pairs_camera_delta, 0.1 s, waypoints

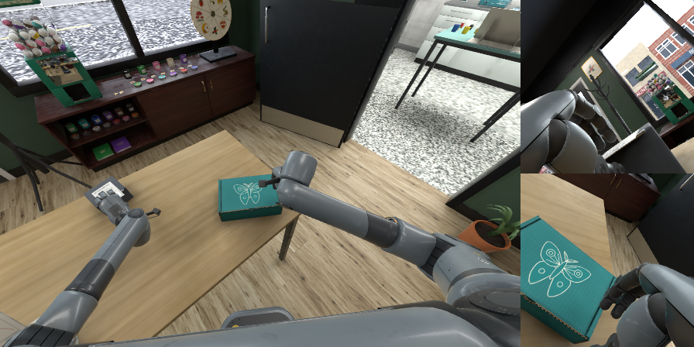R 66 63 662, 2 74 67, -13 -67 73, 43, tips 17 17 123, 26 77 125, 6 77 125, -15 77 121. L -577 105 763, -65 -2 76, 47 78 42, 26, tips 17 -26 124, 25 -68 124, 6 -68 124, -14 -68 121. Base. Head -6 50. Camera 735, 0 -64 -77

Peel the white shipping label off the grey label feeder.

R: position x=+0 y=+0 z=+0 rotation rx=+0.4 ry=-0.1 rz=+0.1 grip=+1 thumb thumb_x=+0 thumb_y=+0 thumb_z=+0 index index_x=+0 index_y=+0 index_z=+0 middle middle_x=+0 middle_y=+0 middle_z=+1 ring ring_x=+0 ring_y=+0 ring_z=+0 | L: position x=+1 y=+0 z=+0 grip=-2 thumb thumb_x=+0 thumb_y=-2 thumb_z=+0 index index_x=+0 index_y=+2 index_z=+0 middle middle_x=+0 middle_y=+3 middle_z=+0 ring ring_x=+0 ring_y=+3 ring_z=+0 | base forward=+0 left=+0 turn_left=+0.0
